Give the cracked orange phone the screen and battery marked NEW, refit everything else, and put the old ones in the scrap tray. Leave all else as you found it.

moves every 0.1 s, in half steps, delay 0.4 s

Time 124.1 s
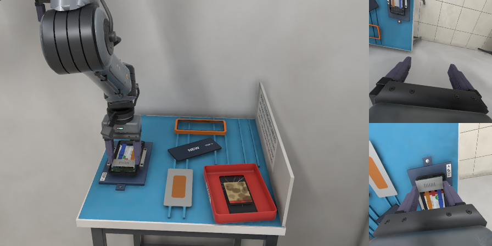C529 R461651468500600500400500503061e460543394 L409580535500600500400500503094e347556477

R501500498
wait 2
R500512500
R500522500
R500518500
R500512500
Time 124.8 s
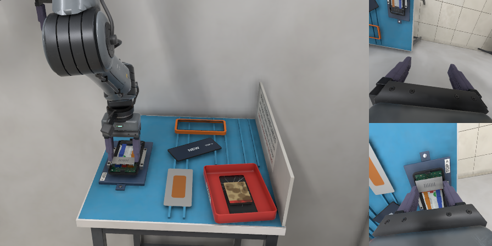C529 R460651471500600500400500504061e460545396 L409580535500600500400500503094e347556477

R500512500
R500516500
R500518500
R500518500
R500508500
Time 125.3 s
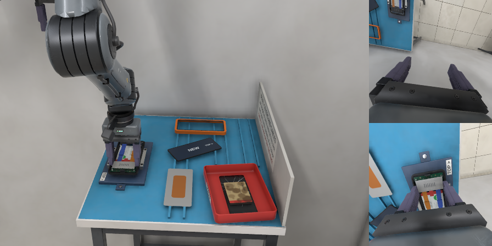C529 R460655471500600499400500503061e460546398 L409580535500600500400500504094e347556477

R500498500
R500496500
hold
hold
hold
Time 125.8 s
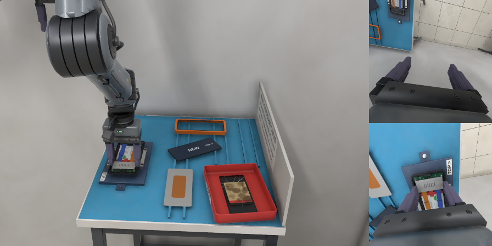C529 R460655471500600500400500503061e460546398 L409580535500600500400500504094e347556477

R500498500
R500500500500500500510
hold
hold
hold
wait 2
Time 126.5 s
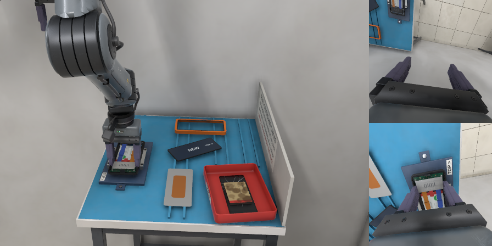C529 R460655471500600500400500504061e460546398 L409580535500600500400500504094e347556477

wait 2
R500486500
R501474498500500500510
R510476495
R526484488
R548492478
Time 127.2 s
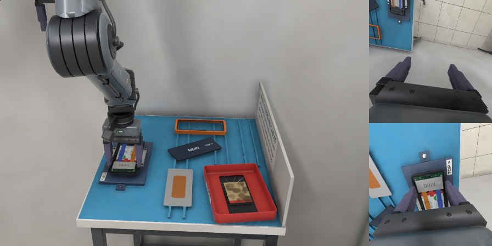C529 R460655471500600500400500504071e460546398 L409580535500600500400500503094e347556477

R570498470
R581504463
R582510461
R582514461
R581514463
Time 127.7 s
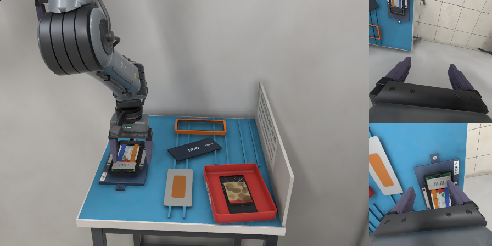C529 R470650466500600500400500504081e460543394 L409580535500600500400500503094e347556477

R571516468
R558518474
R539516482
R523512488
R510508495
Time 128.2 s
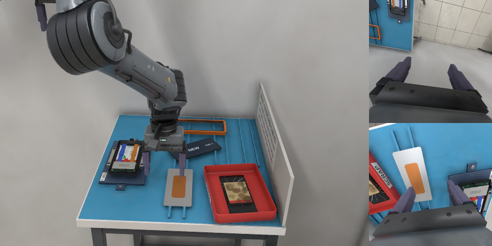C529 R492654456500600500400500504081e465542394 L409580535500600500400500504094e347556477

R503504499
hold
hold
hold
R500512500
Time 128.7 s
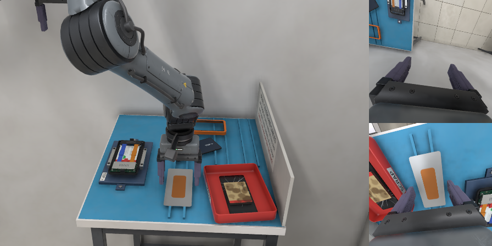C529 R499657453500600500400500504081e469543396 L409580535500600500400500504094e347556477

R500522500
R499518502
R498510499
R501506498
hold
hold
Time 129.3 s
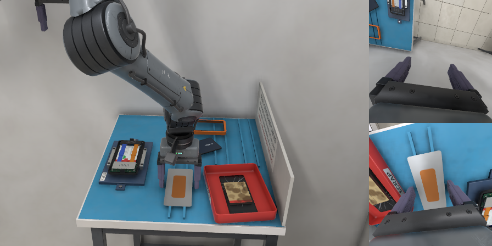C529 R499660453500600500400500504081e469543397 L409580535500600500400500503094e347556477

R500498500500500500486
hold
R500500500
hold
hold
hold
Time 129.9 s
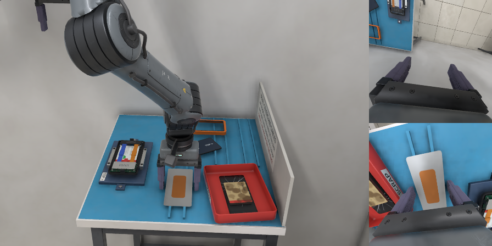C529 R499660453500600500400500504081e469544398 L409580535500600500400500503094e347556477

R500500500500500500496
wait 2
R500490500
R497478501
R489474507
R474474519
R451476538
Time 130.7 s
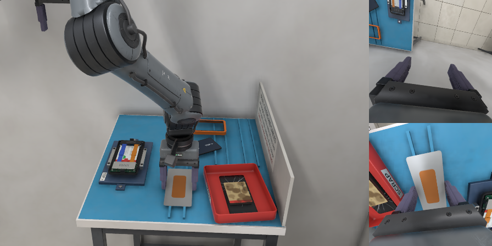C529 R499660453500600500400500504069e469544397 L409580535500600500400500504094e347556477

R431478552
R421482560
R419486563
R418492565
R419498561
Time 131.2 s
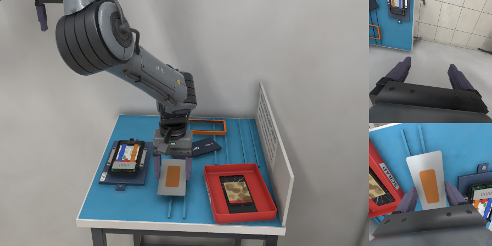C529 R493654458500600500400500504069e466543395 L409580535500600500400500503094e347556477

R430502553
R445504541
R463504527
R478502517
R490502508
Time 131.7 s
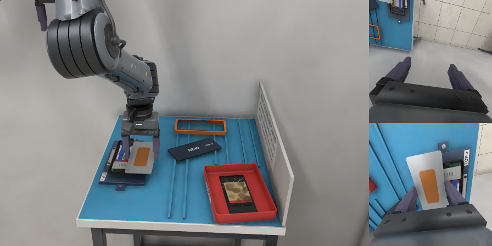C529 R470651475500600500400500504069e461547400 L409580535500600500400500504094e347556477

hold
R500500500
hold
hold
R500506500
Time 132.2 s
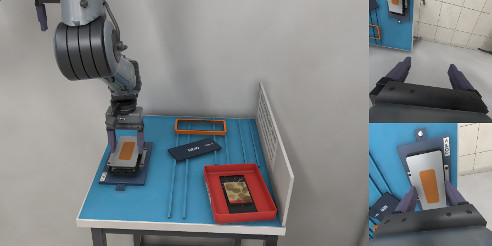C529 R461652482500600500400500504069e461550405 L409580535500600500400500503094e347556477

R500512500
R500512500
R500510500
R500508500
R500506500
hold
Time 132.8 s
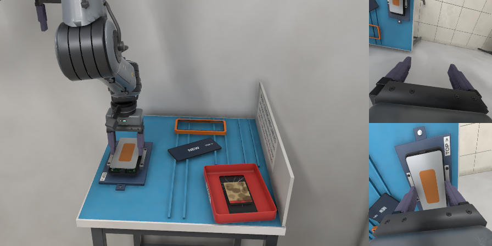C529 R461654482500600500400500504069e461551406 L409580535500600500400500503094e347556477

hold
R500504500500500500512
hold
hold
hold
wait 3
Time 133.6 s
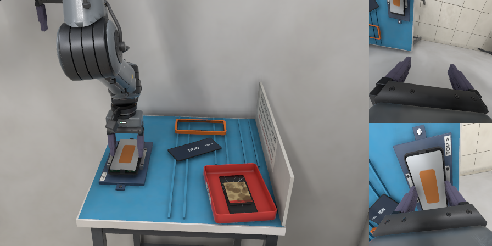C529 R461655482500600500400500504078e461551406 L409580535500600500400500504094e347556477

hold
R500486500
R503474499500498500500
R509478501500488500500
R521488508500474500500
R543494517500450500500
R562498521500426500500
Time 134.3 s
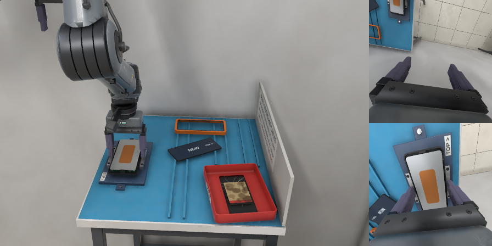C529 R461654482500600500400500504081e461551406 L409580535500600500400500503094e347556477

R571500522500416500500
R573504523500412500500
R572506525500412500500
R573508526499412502500
R572508525497412501500
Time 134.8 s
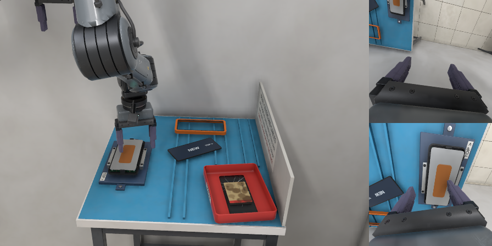C529 R472650485500600500409500458081e474550410 L409580535500600500400500503094e347556477

R572506525500412500500
R573506523500412500500
R571508522500414500500e554472554
R562506521500426500500
R548506517500440500500
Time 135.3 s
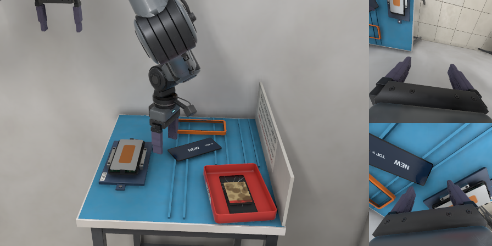C529 R492652493500600500472500404081e499544426 L409580535500600500400500504094e347556477

R533504511500458500500
R519502507500476500500
R508504502500490500500
hold
hold
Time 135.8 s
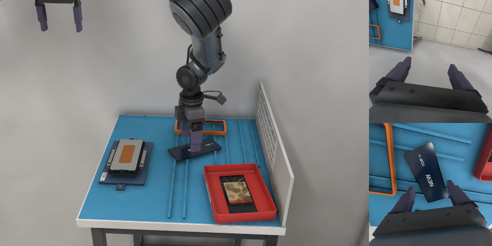C529 R508654498500600500541500409081e510538438 L409580535500600500400500503094e347556477

hold
hold
hold
hold
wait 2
R498510499500498500500
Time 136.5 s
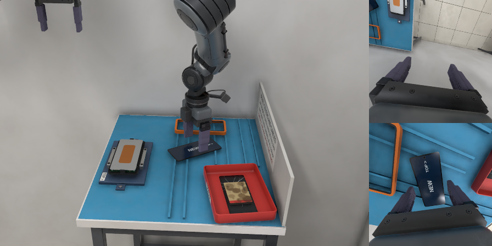C529 R510655499500600500547500412081e510538439 L409580535500600500400500503094e347556477

R496520500
R496522500
R500518500
R503512499
R500508500
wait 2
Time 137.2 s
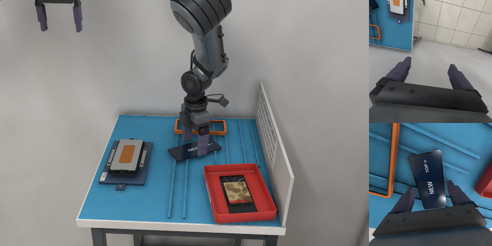C529 R509659498500600500548500412081e508539441 L409580535500600500400500503094e347556477

R502500501500500500485
hold
hold
hold
hold
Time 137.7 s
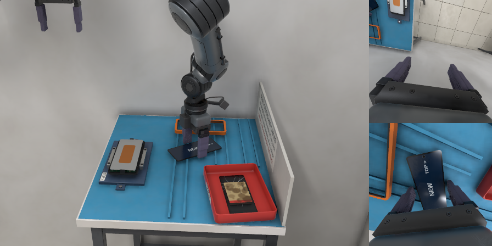C529 R510660498500600500548500412081e507540441 L409580535500600500400500504094e347556477

R500500500500500500495
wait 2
R500488500
R498478499500502500500
R491476495500512500500
R479478492500526500500
R457478486502552501500e479510457
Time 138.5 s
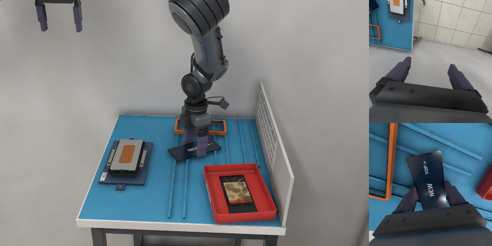C529 R510660499500600500548500412069e508540441 L409580535500600500400500503094e347556477

R438480479500574500500e462522444
R428486475500584500500e449528441
R427490477500588500500e439530442
R430494476500588500500e428530445
R428496475500588500500
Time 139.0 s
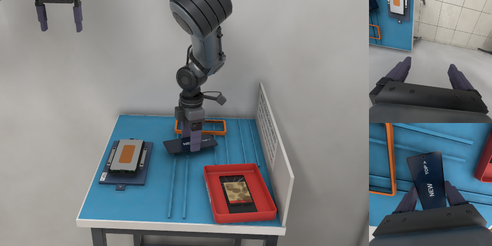C529 R505654497500600500527500404069e507540435 L409580535500600500400500503094e347555477

R428498475500588500500
R427502477500588500500
R427502477500588500500
R430502476500586500500
R440502480500576500500
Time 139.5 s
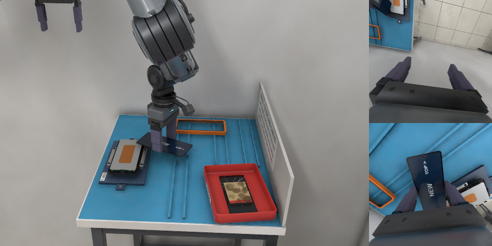C529 R483651489500600500439500421069e484549416 L409580535500600500400500503094e347556477

R451502484502560501500
R467500489502540501500
R481500493500524500500
R492500498
R497500501500502500500
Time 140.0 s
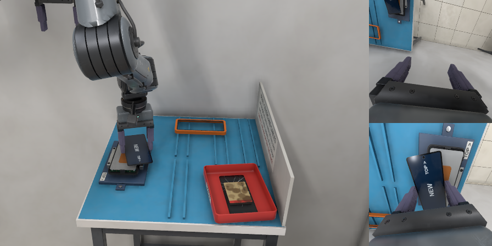C529 R464651483500600500401500488069e464550406 L409580535500600500400500503094e347556477

hold
hold
R500504500500500500500
R500510500
R500510500
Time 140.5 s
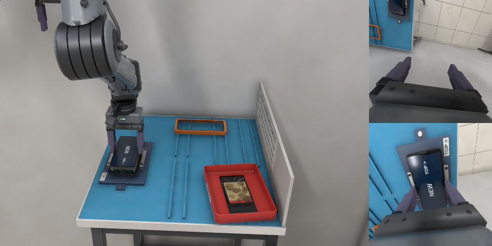C529 R461651482500600500400500504069e461550404 L409580535500600500400500504094e347556477

R502508501
R502506501
R500506500
hold
hold
R498504499500500500513
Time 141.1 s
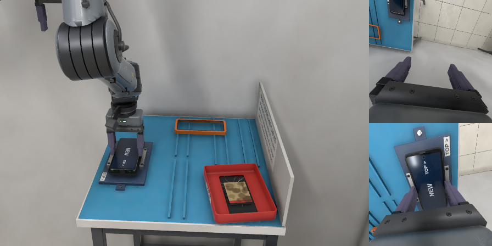C529 R461653482500600500400500504069e461550405 L409580535500600500400500504094e347556477

hold
hold
hold
hold
hold
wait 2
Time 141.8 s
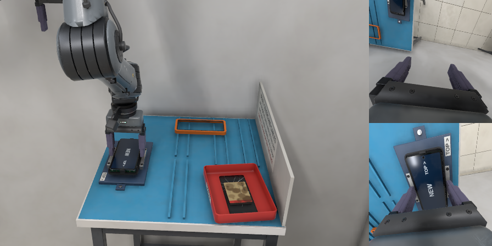C529 R460654482500600500400500504082e462551406 L409580535500600500400500503094e347556477

R500486500
R502476501500502500512
R509478508500508500500
R521486520500516500500
R540494538500532500500
R558500551500548500500
R564502560500554500500
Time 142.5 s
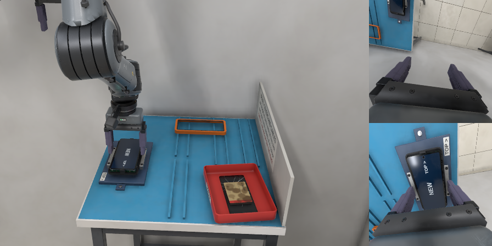C529 R461651482500600500400500505082e460550405 L409580535500600500400500504094e347556477

R568504562500556500500
R569506563500556500500
R569508563498556499500
R569508563498556499500
R570508561501556498500
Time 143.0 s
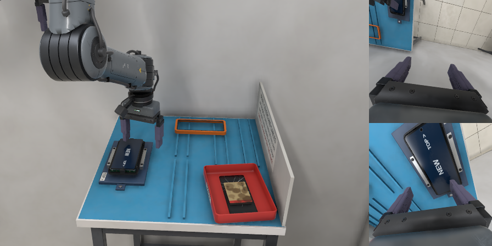C529 R473650493499600500408499538094e452556415 L409580535500600500400500503094e347556477

R570508561501556498500
R570508561499556497500
R569506563498556499500
R567506559500556500500
R558504554501548498500
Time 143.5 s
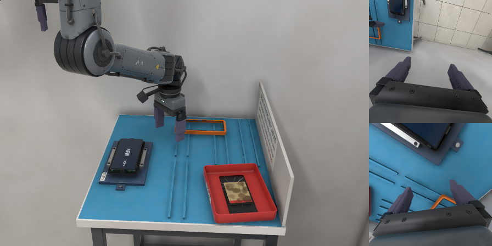C529 R494653512499600500446499584094e453562443 L409580535500600500400500503094e347556477

R547504542501538498500
R533502527500526500500
R518502516500516500500
R508504507
hold
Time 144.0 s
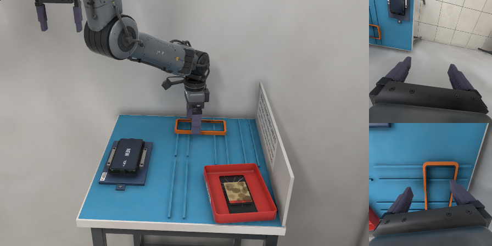C529 R511654528500600500493500600094e463559465 L409580535500600500400500504094e347556477

R500502500
hold
hold
R500512500
R500522500
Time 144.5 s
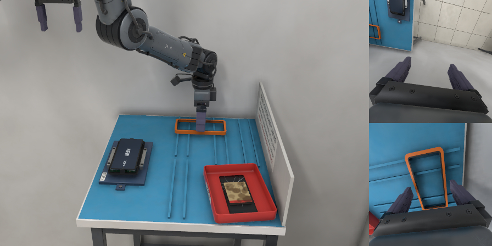C529 R515655531500600500504500600094e465558469 L409580535500600500400500504094e347556477

R500518500
R500510500
hold
hold
R500500500500500500479
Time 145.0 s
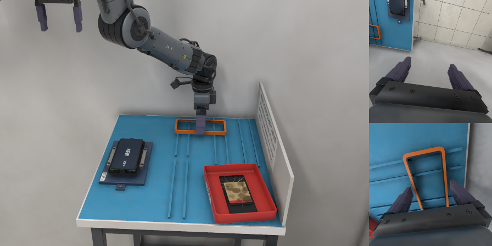C529 R515659531500600500503500600094e467557471 L409580535500600500400500504094e347556477

hold
hold
hold
hold
hold
hold
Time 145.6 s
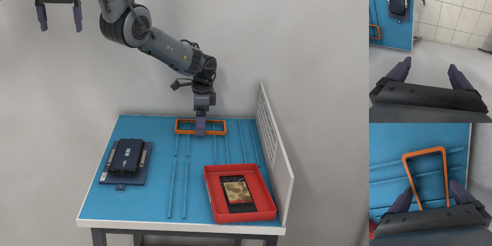C529 R515659531500600500503500600093e467557471 L409580535500600500400500503094e347556477

hold
R502490501
R500480500
R490478489500492500500
R477480479500482500500
R459484463498468499500
R442486449500454500500
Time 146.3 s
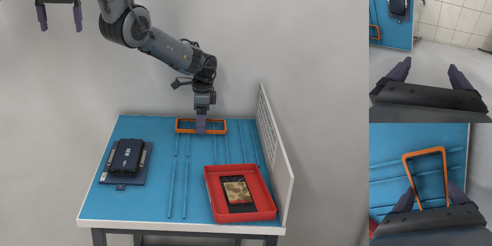C529 R515657531500600500503500600081e466557470 L409580535500600500400500503094e347556477

R432488438500446500500
R431490437500444500500
R432492438499442502500
R431494437499442502500
R431496437500444500500
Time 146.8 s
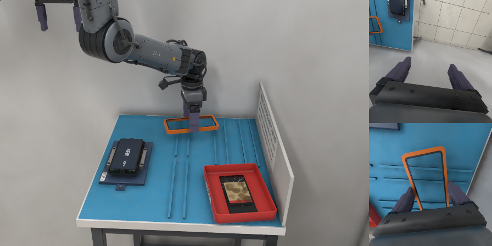C529 R503652520501600500469500595081e456562451 L409580535500600500400500503094e347556477

R431500437500444500500
R432502438499444502500
R432502438499444502500e513478424
R431502440500444500500
R434502439500444500500
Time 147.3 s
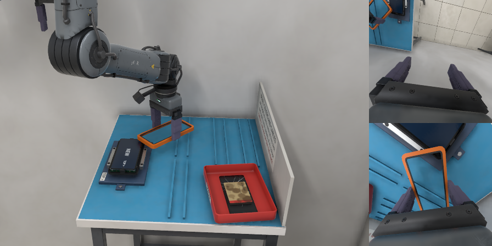C529 R484651502501600500424500565081e449559427 L409580535500600500400500503094e347556477

R442502449501452503500
R453500458501462503500
R468500471500474500500
R483502482500484500500
R491500495
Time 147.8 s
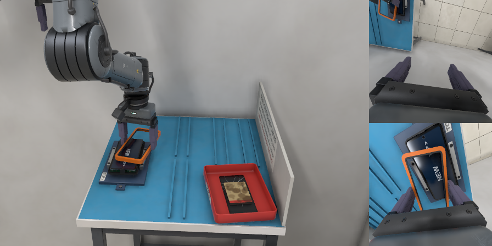C529 R467651487501600500402501521081e455554410 L409580535500600500400500504094e347556477

hold
hold
hold
hold
hold
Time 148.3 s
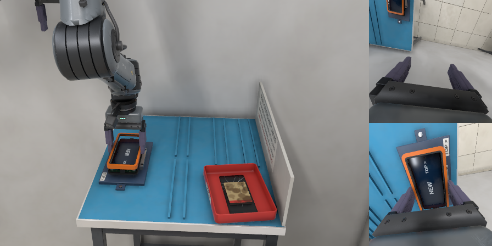C529 R460651481500600500400500504081e461550404 L409580535500600500400500504094e347556477

R502500501
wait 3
R500510500
R500520500
R502518501
R500514500
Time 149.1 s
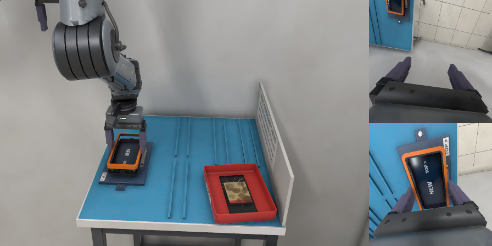C529 R461651482500600500400500504081e460550404 L409580535500600500400500503094e347556477

R500516500
R500522500
R500526500
R502526501
R500514500
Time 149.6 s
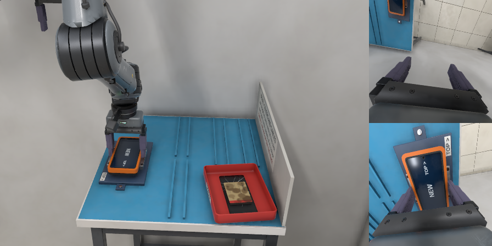C529 R461655482500600500400500504081e461551406 L409580535500600500400500504094e347555477

R500502500
R502498501
hold
hold
hold
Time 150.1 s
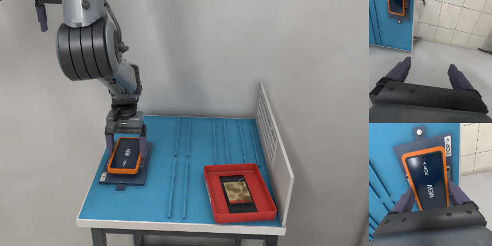C529 R461655482500600500400500504081e461551406 L409580535500600500400500503094e347556477

R502500501
R502502501500500500513
hold
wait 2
R498500499
hold
